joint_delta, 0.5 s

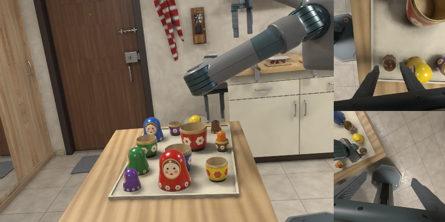R joints 111 15 -79 111 -65 97 -81, 442 12 1311, 0 0 -100, 0 -100 0, 128. L joints 58 49 -75 121 -112 93 23, 488 239 946, -1 0 -100, 72 69 0, 58. Torso joints 842. Base. Camera -365 1520 1461, 64 -71 -29, -76 -64 -11

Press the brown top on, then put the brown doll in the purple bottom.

L468491485472460468486500 B500500500
